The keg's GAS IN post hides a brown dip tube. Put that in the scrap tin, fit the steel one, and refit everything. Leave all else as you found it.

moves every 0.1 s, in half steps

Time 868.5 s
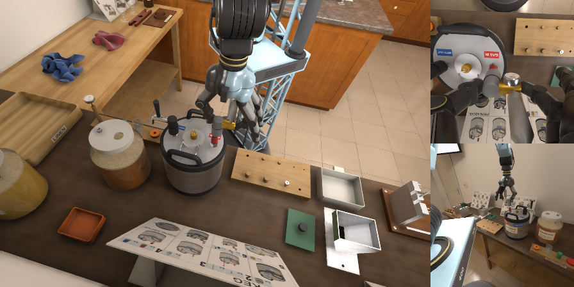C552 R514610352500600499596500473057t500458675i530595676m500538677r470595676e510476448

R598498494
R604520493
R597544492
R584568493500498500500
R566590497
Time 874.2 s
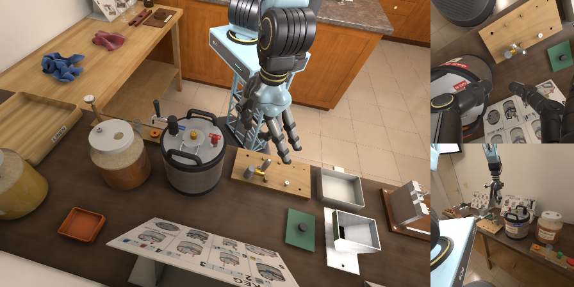C552 R536616350500600500567500426023t500473674i530618663m500519674r470623659e520476441

R439488505502538499500t500498502m500508504
R435494507500538500500r500502498
R433498508501538502500
R429500508501536502500
R426504507500534500500
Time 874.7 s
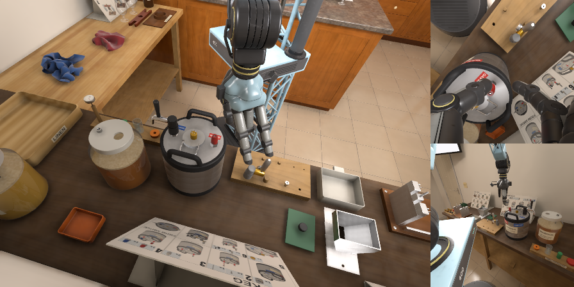C552 R521614352501600500542500409033t500471676i530624657m500527678r470623659e518475444

R433508508500528500500
R444514507500520500500
R469520503500510500500
R486526502
R499518503501502502500
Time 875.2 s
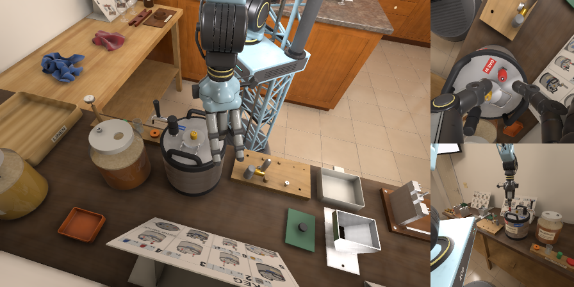C552 R508617353501600500525500403033t500471676i530624657m500527678r470623659e514477443

R501508502
hold
hold
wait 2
R500502500
R500502500
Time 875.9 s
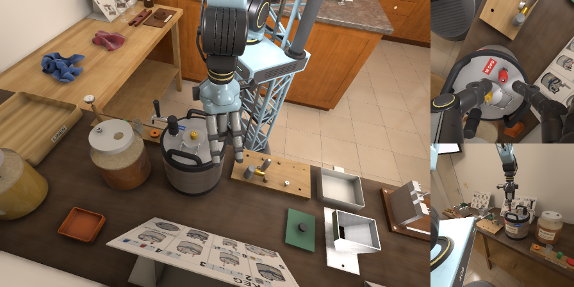C552 R508619353500600500524500403033t500471676i530624657m500527678r470623659e514477442

hold
hold
R500516500t500502500m500498500r500502498
R500534500t500505499i500499500m500492498r500501499
R502548499498500501500t500501500i500500499m500498500r500502498
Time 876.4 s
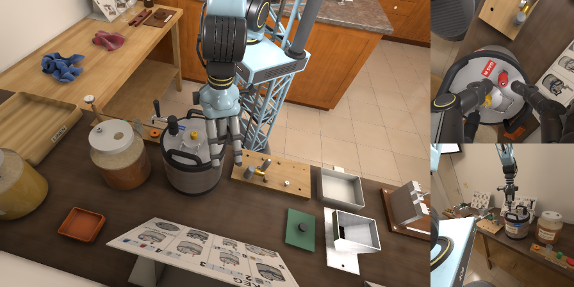C552 R508623353500600500524500403029t500472676i530624658m500525678r470622659e513478440

R502548499i500501499r500503497
R500542500
R499534498r500504496
R500520500
hold
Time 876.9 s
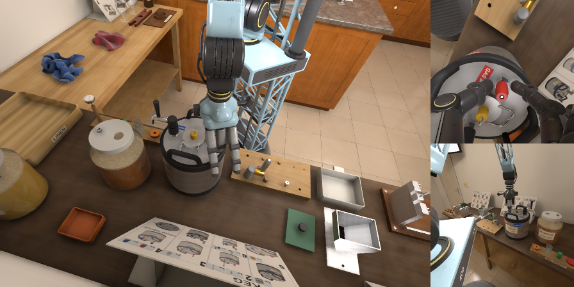C552 R508632353500600500524500403029t500473676i530625657m500524678r470622659e511481435

hold
Rt500501500m500498500r500503497
Rt500505500m500495500
hold
Rt500505500m500495500r500503497
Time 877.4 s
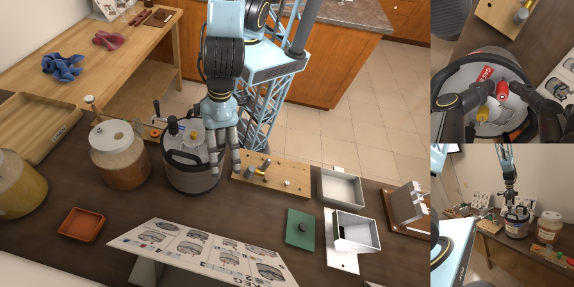C552 R508632353500600499524500403022t500476676i530625657m500521678r470621660e511481435

Rt500505500m500494500
Rt500505500m500499499
Rt500513495i500496503m500479491r500502498
Rt500526487i500493506m500459477r500499501
Rt500536479i500493506m500446462r500495504
Ri500492506m500447464r500493505
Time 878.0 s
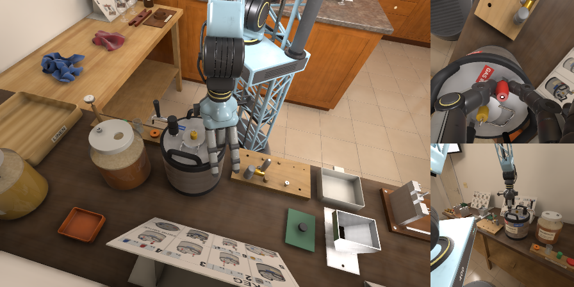C552 R508632353500600499524500403014t500481675i530619662m500518677r470617664e511481435

Rt500535480i500492506m500447463r500492506
Ri500492506r500492505
Ri500492505r500492505
Ri500492505
R500498500500484500500i500492505r500493504
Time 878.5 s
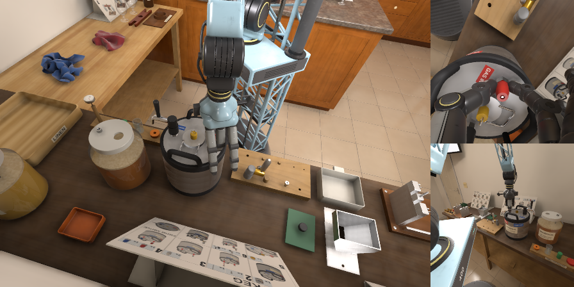C552 R508632353500600499525499403014t500481675i530606670m500518677r470606671e511481435

R500498500500456500500i500492505r500493504
R500498500500434500500i500493504
R500498500500426500500
R500500500500440500500t500519492i500500499m500470486r500499500
R500500500500468500500t500501500i500504498m500500501r500502499
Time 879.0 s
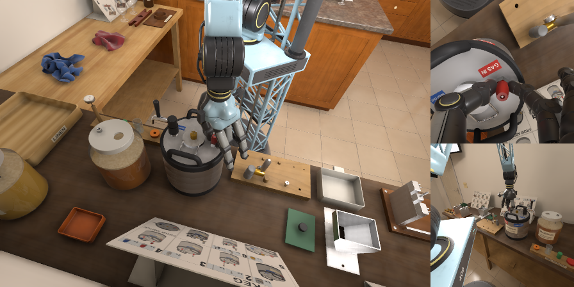C552 R508632353500600499569499427015t500480675i530599674m500518678r470599675e506482436

R502500499500490500500t500499500i500504498
Rm500500499
R500500500t500500499m500500499
Rm500501499
R500494500t500497499i500501499m500505499r500501499
R500482500t500494500i500511493m500507500r500512492
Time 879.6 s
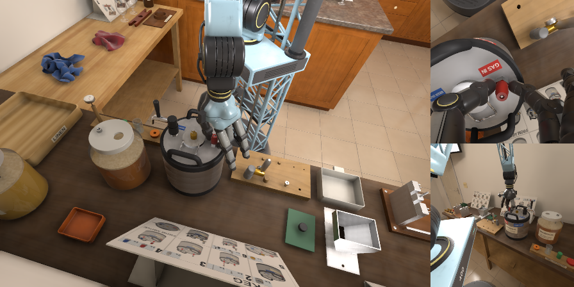C552 R508632353500600499570499429021t500477675i530603673m500521678r470602673e506482436

R500478500500520500500t500493500i500516489m500505500r500515490
R499486503500554500500t500496501i500516489r500516489
R500496500500582500500t500503501i500513489m500496501r500514489
R500500500502594499500t500508501i500508493m500493501
R500500500502576499500t500511500m500490500
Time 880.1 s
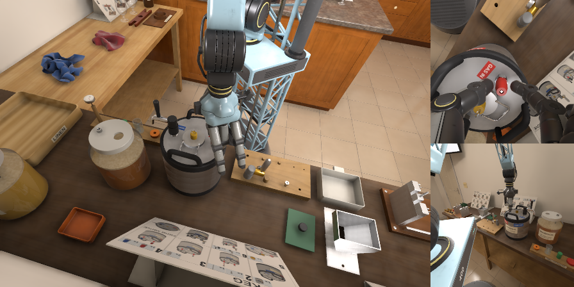C552 R508629353500600499536499407028t500473676i530621660m500524678r470621660e511480437

R501500502500540500500t500510497i500500501m500485495r500499501
Rt500501500i500501499m500498500r500501499
Rt500514495i500497503m500480492r500497502
Rt500527487i500493506m500461478r500493506
R500500500500494500500t500535481i500492506m500450467r500492506
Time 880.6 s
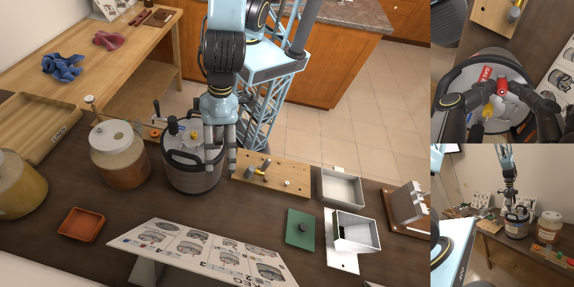C552 R508629353500600499511499401014t500480676i530622660m500517678r470621660e513480437

R500498500500462500500t500529485i500492506m500457474r500492506
R498498501500426500500t500525488i500492506m500462479r500492506
R498498501500404500500t500523490i500492505m500466482r500492505
R500498500500398500500t500521491i500492505m500468484r500492505
R500498500500398500500t500519492i500492505m500470486r500492505
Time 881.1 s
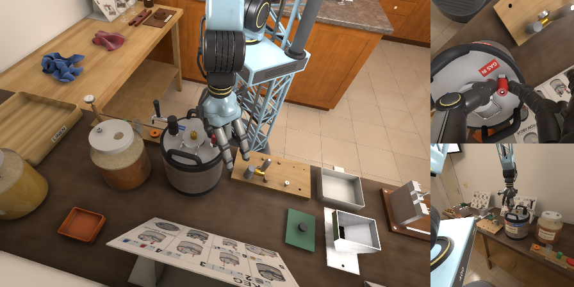C552 R508629353500600500565499424014t500480675i530608669m500517678r470608669e507481438

R500498500500398500500i500492505m500471486r500492505
R500498500500398500500t500518492i500492505m500472487r500492505
R500498500500398500500i500492504m500473487r500492504
R500498500500398500500t500518493m500473488
R502498499500398500500
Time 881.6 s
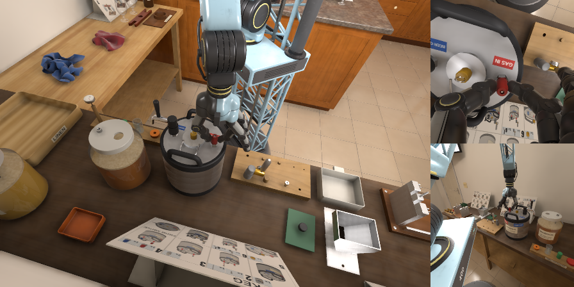C552 R508629353500600500600500504014t500480676i530597675m500517678r470597675e496484439

R502498499500396500500t500517493i500497501m500474488r500497501
R502498499499396498500
R502498499497396499500t500515494m500478490
R502498499498424501500t500506498i500501500m500490497r500501500
R502498499500460500500t500499500m500500501
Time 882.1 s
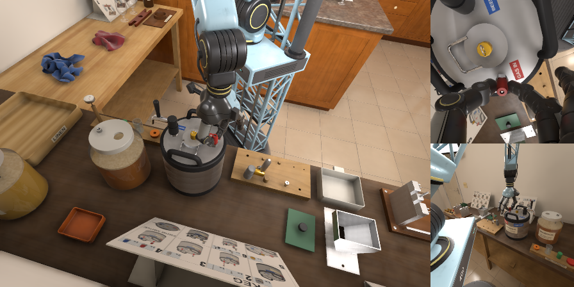C552 R508629353501600500566500575014t500480676i530594676m500517678r470594676e484489441

R502498499500490500500m500501500
R502500499500508500500t500499500
R501500502500542500500m500500499
R501500502500578500500t500498499m500501499
R501500502500600500500t500494499i500507496m500506499r500507496
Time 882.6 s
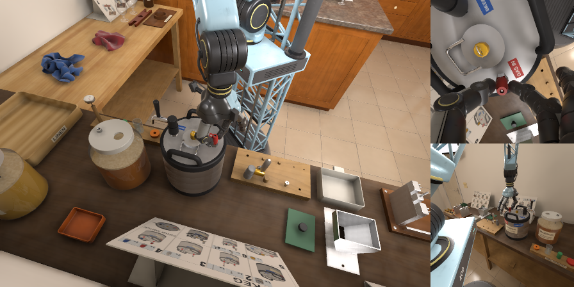C552 R508629353500600500578500563020t500477676i530596676m500520678r470596676e487488441

R500500500500604500500t500493499i500516491m500507499r500517490
R500500500502604499500t500495500i500520488m500505500r500517490
R500498500502604499500t500499500i500516489r500516489
R501498502500602500500i500513490m500500501r500513490
R498500501500602500500i500509493r500511492
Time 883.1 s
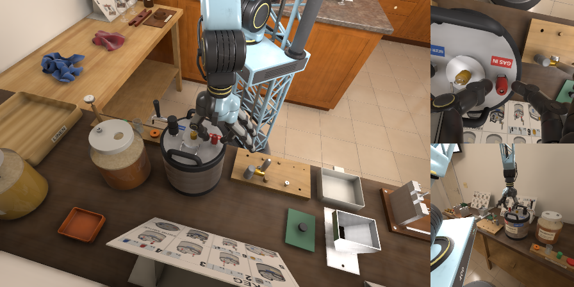C552 R508629353501600500599499486031t500472675i530616664m500526678r470615664e500483439

R498500501500602500500i500507495
R498500501500602500500r500503497
R501500502500602500500i500501499m500498500r500501499
R500498500500602500500t500504501m500495500
R500498500502600499500t500507501m500494500
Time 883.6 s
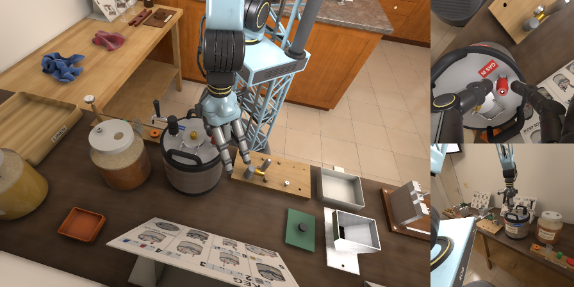C552 R508629353500600499542499409028t500473675i530623659m500524678r470625657e510480437

R502500499502576499500t500510501m500494500
R501500502500542500500t500505500m500494500
R498500501501512502500t500502499m500498499
R500500500500494500500t500507496i500499500m500488495r500496503
R500500500500464500500t500513494i500496503m500479490r500493506
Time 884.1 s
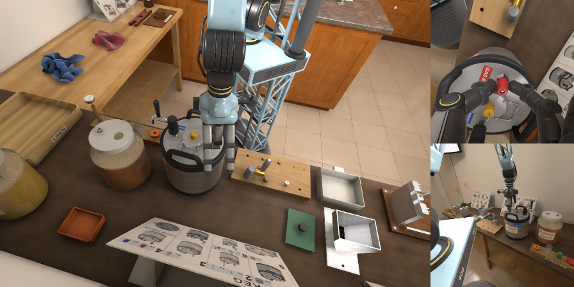C552 R508629353500600500508500400018t500479676i530623659m500519679r470625657e514480436

R500498500500428500500t500517493i500492506m500474488r500493506
R500498500498404501500i500493505r500492506
R500498500500396500500i500495503r500492506
R500498500500396500500i500499501m500476489r500492506
R500498500500398500500i500501499r500492505
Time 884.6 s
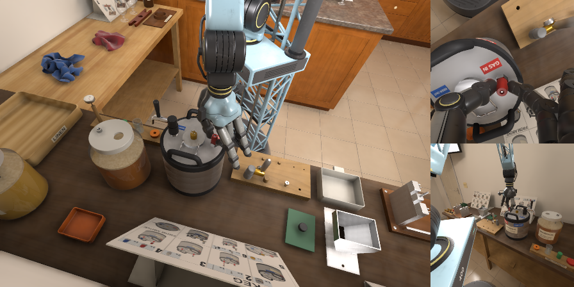C552 R508629353500600500576500435014t500480675i530606672m500517677r470612667e506481438

R500496500498398501500r500492505
R500498500500398500500i500501499r500492505
R500498500500398500500i500497502r500492505
R500498500499398498500i500495503r500492504
R500496500499398498500
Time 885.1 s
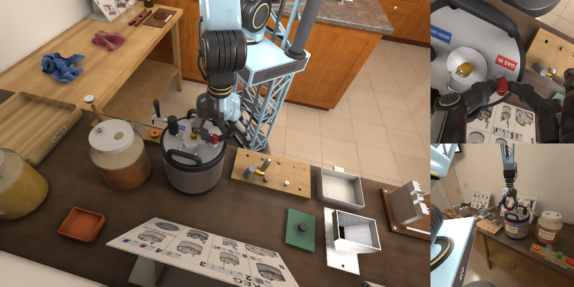C552 R508629353500600500598500518014t500480675i530606672m500517677r470600674e495485440

R502498499500396500500
R502498499500394500500i500498501m500477490r500497501
R502496499498416501500t500507498i500499500m500489496r500499500
R502498499500454500500t500499500i500501500m500500501r500501500
R503498501500486500500i500502499m500500499
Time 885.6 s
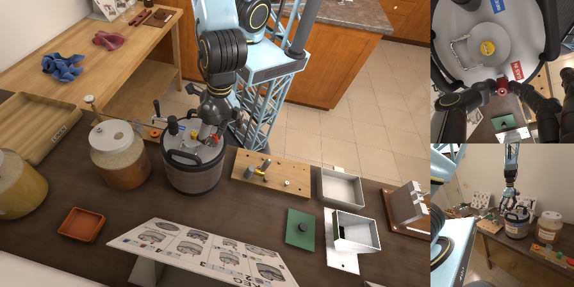C552 R508629353500600500560500580016t500479676i530603673m500518678r470596675e484490441

R503498501500502500500m500500499
R501498502500534500500t500500499i500500499m500501499
R501500502500572500500t500499500i500500499m500501500
R500500500500598500500t500495499i500501499m500505500r500503498
R500500500500604500500t500495500i500512492r500515491
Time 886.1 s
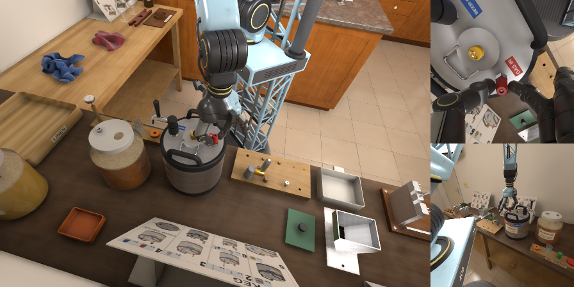C552 R508629353500600500581499559020t500477676i530598676m500520678r470598675e490487441

R499498503500604500500t500495500i500522486m500504500r500519488
R500500500500604500500t500498500i500522485r500516489
R500500500500602500500r500513490
R500500500500602500500t500501500m500501500r500509493
R498498501502602499500i500505496r500507495
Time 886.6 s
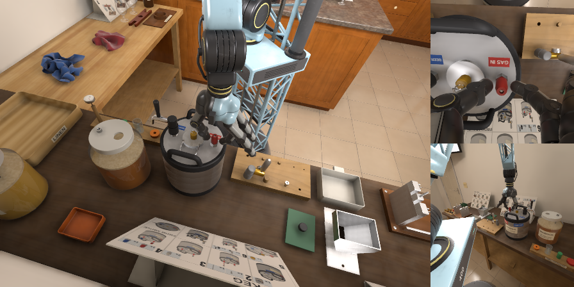C552 R508629353500600499593499464029t500472675i530613666m500524678r470621660e502482439

R500498500502602499500i500513489
R500500500500602500500t500500501i500511491r500501499
R500500500500602500500t500503500m500497500
R501498502500602500500t500506500m500493500
R501500502500582500500t500505500m500491500
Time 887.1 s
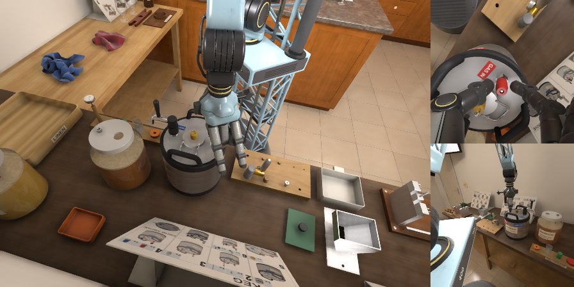C552 R508628353500600499529499404024t500475676i530624658m500522678r470622659e512480437

R501500502500548500500t500505500m500496500
Rt500505500m500501500
R498500501500498500500t500502499m500496498
R500500500500472500500t500508497i500497502m500485495r500500499
R500500500500438500500t500513494i500493506m500475490r500496503
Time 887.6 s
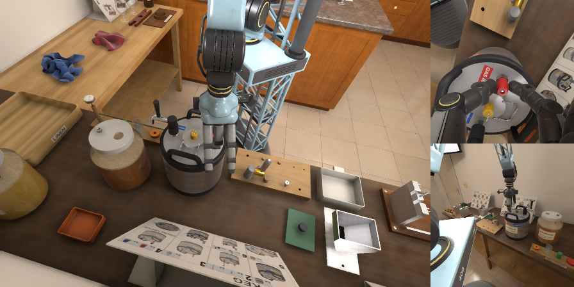C552 R508629353500600499510499401018t500479676i530624657m500520678r470622660e513480437

R498498501500412500500t500516493i500492506m500474488r500493506
R498498501500400500500i500492506m500474489r500494505
R500498500500398500500i500492506r500495503
R500498500498398501500i500492505m500475489r500495503
R500498500498398501500i500492505r500497502
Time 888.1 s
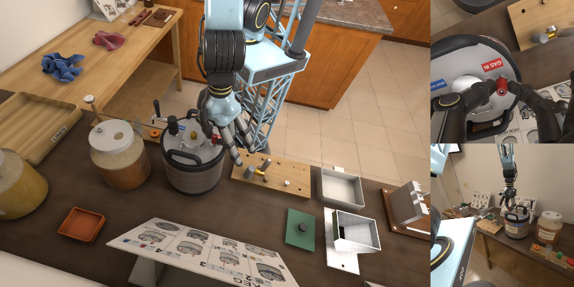C552 R508629353500600500583499444015t500479675i530612667m500517677r470607671e505481438

R500498500500396500500i500492505
R500498500500396500500i500492505
R500498500500398500500i500492505
R500498500500398500500i500493504
R500498500500398500500
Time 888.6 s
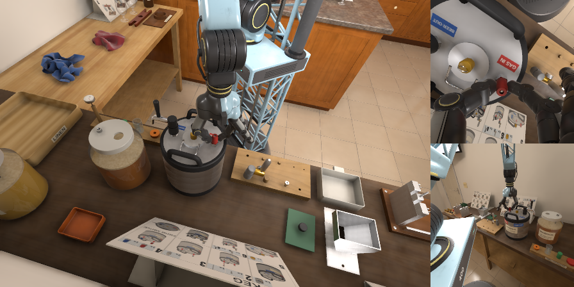C552 R508629353501600500598499522015t500479675i530601674m500517677r470605672e493485440

R502498499498396501500e441526509
R502498499498408501500t500510496m500485494r500501499
R502498499500440500500t500502499i500501499m500497499r500501500
R502498499t500499500m500501500r500501500
R502498499500500500500
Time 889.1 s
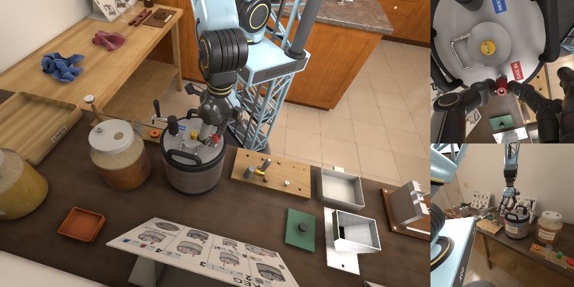C552 R508629353500600501559499581017t500478675i530598675m500518678r470605672e483490441

Rt500499500
R502500499500506500500m500500499
R500500500t500496500m500503500
Rt500495500m500505500
Rt500496500m500504500
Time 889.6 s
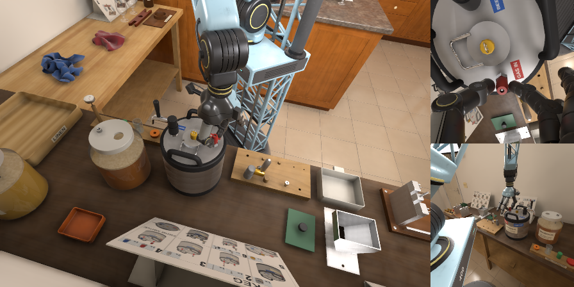C552 R508628353500600501561499579022t500476676i530599674m500520678r470605672e483490441

R501500502500502500500t500499500i500512493m500503500r500509494
R500500500500534500500i500519488r500510493
R498500501500574500500i500519488r500516488
R500498500500600500500t500499500i500514490m500501500r500511491
R501500502500604500500i500508493r500506495
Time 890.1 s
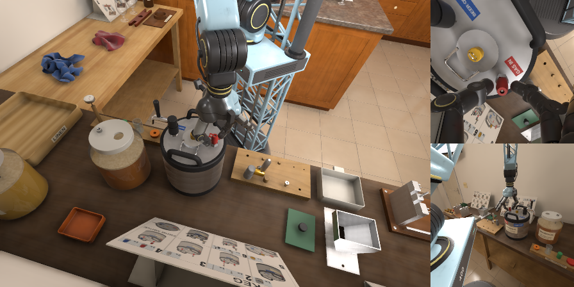C552 R508629353500600500583500555028t500473676i530618663m500524678r470616665e490487441

R500500500500602500500i500504496r500506494
R500500500500602500500i500505496
R500498500500602500500i500503497
R501498502500602500500i500505496
R501500502500602500500r500501499
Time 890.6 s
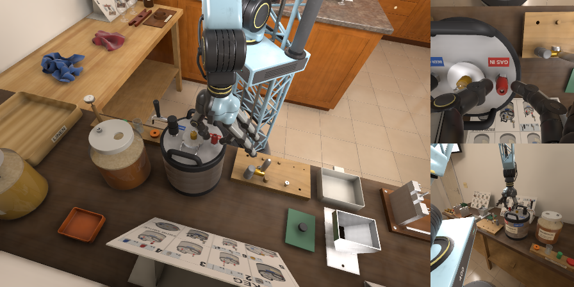C552 R508628353500600499592500460030t500472676i530623658m500525678r470624657e502482439

R501500502500602500500
R500500500500602500500t500501500m500499500
R500498500500600500500t500505500m500496500
R500498500500598500500t500508500m500492500
R501500502500576500500t500504500m500499500
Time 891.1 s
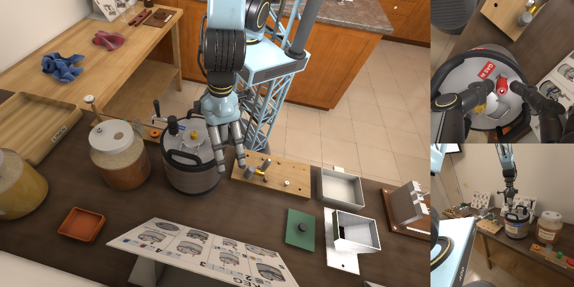C552 R508628353500600499527499404023t500476676i530625657m500522678r470624657e512480437

R501500502500544500500t500505499i500498502m500493498r500499502
Rt500510496i500494505m500484494r500497503
R498500501500496500500t500516493i500493506m500475489r500493506
R500500500500468500500t500515494i500493506m500475490r500493506
R498498501500434500500t500515494i500492506m500476490r500492506
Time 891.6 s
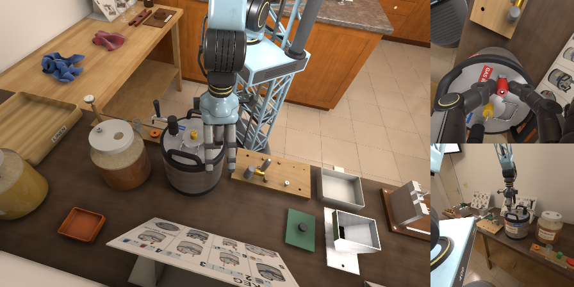C552 R509629353500600499515499401015t500480675i530619662m500518677r470619662e513480437

R498498501500410500500i500492506r500492506
R498498501500400500500i500492506r500492506
R498498501500396500500i500492505r500492505
R497498499500396500500r500492505
R497498499500398500500i500497502r500492505
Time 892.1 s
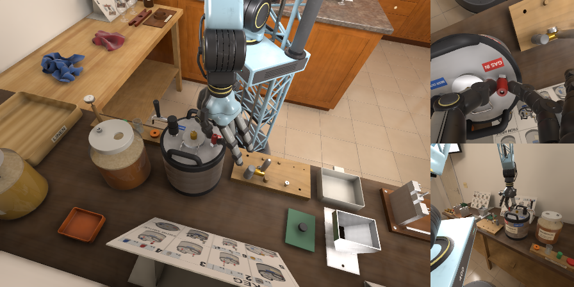C552 R508629353500600500579500439015t500480675i530607670m500518677r470608669e504482439

R499498498500398500500i500495502r500492505
R499498498500398500500i500495503r500493504
R499498498498398501500i500497502
R499498498498398501500i500496502
R499498498500396500500i500498501r500498501
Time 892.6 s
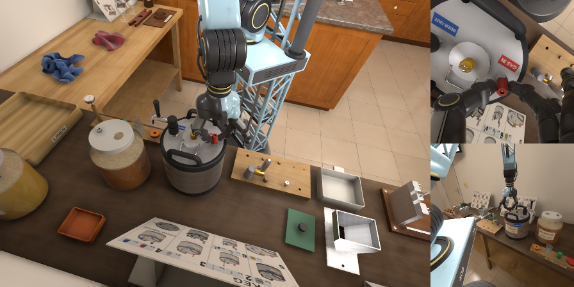C552 R508628353500600500595500532015t500480675i530602674m500518677r470599675e493485441

R501498497500394500500
R501498497500410500500t500508497i500501499m500487495r500499500
R502498499500446500500t500501500m500499500r500501500
R502498499500480500500t500499500i500501500m500501500
R502498499499500498500i500501500
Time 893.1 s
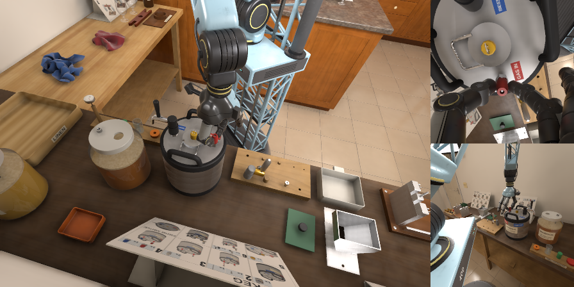C552 R508628353500600501559499580017t500479675i530600674m500519678r470598675e483490441

R502498499499524498500t500499499
R500500500500564500500m500500499
R501500502501594502500t500497500m500503500
R503500501501604502500
R500500500500604500500t500498500
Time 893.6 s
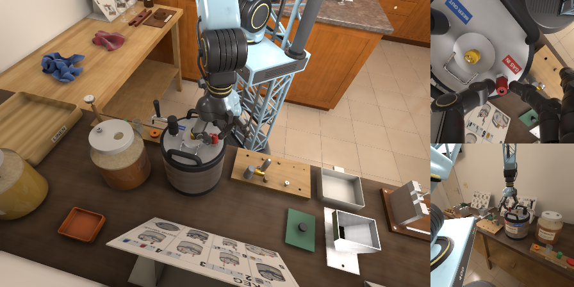C552 R508628353500600500589500546022t500476675i530601674m500521677r470599675e492486440

R500500500500602500500i500502499r500501499
R501498502500602500500t500499500i500512492m500502500r500511493
R501498502500602500500t500498501i500513491r500517489
R500500500500602500500i500513491r500519487
R500500500500602500500i500513490r500514490
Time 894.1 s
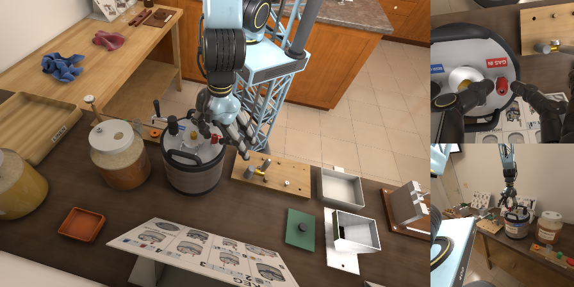C552 R508628353500600499587499451027t500474675i530613666m500524678r470614666e503482439

R500500500500602500500i500511492m500501500r500510492
R501498502500602500500t500503500i500508493m500498500r500506494
R501498502502600499500t500505500m500494500r500503497
R501500502502588499500m500491500
R500500500500556500500t500505500m500496500
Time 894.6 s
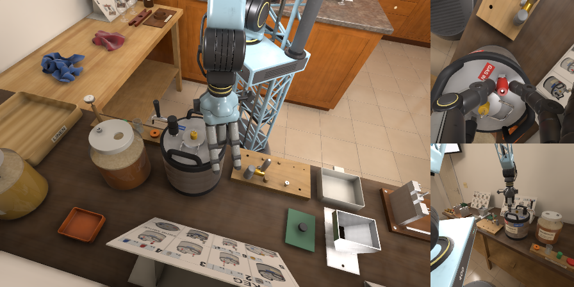C552 R508628353500600500525500403022t500476676i530621660m500521678r470621660e513480437

R500500500500524500500t500505500m500501500
R498500501500502500500t500504499i500504497m500494498r500503497
R500500500500482500500t500509496i500500499m500483493r500500499
R500500500500448500500t500515494i500496503m500474489r500496503
R498500501500418500500t500516493i500492506m500475489r500494505
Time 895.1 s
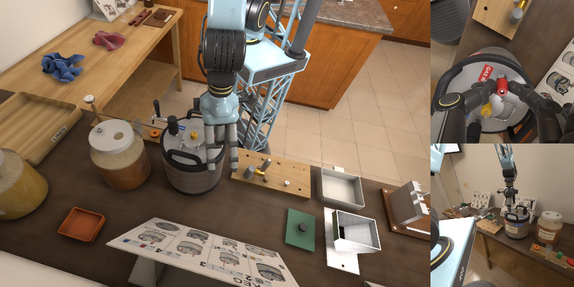C552 R508628353500600500523500403015t500479676i530620661m500518677r470617664e512480437

R498498501498402501500t500516493i500492506m500475489r500494504
R498498501498398501500i500492506r500496503
R500498500500398500500i500492505r500497502
R499498498500398500500i500492505r500495503
R499498498500398500500i500492505r500497502
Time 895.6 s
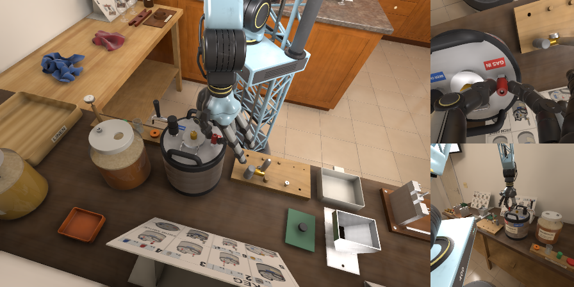C552 R508628353500600500585500447015t500480675i530609669m500517677r470610669e503482439

R500498500500396500500i500492505r500497502
R499498498500396500500i500492505r500496502
R499498498500398500500i500494503r500498501
R500498500500398500500r500498501
R500498500499396498500r500497501
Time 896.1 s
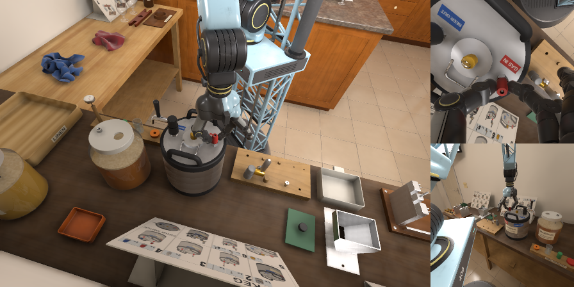C552 R508628353500600501591500542015t500480675i530597675m500517677r470604672e491486440

R500498500499400498500t500512495i500499500m500481492r500497501
R502498499498430501500t500504499i500501500m500494498r500500501
R502498499498466501500t500499500i500501500m500501500r500503499
R502498499500494500500
R500500500500514500500t500499500
